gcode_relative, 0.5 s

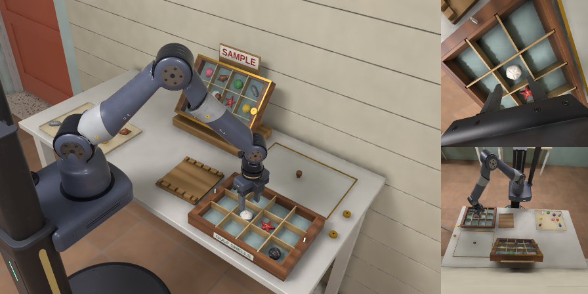R 372 -401 887, 1 0 -100, 97 -26 1, 54. Base. Camera -460 -880 1840, 64 47 -61, 61 -79 3

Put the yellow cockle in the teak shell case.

G91 G1 X-2.1 Y123.0 Z0.1 A0.2 B-0.2 C-2.8 S53.8
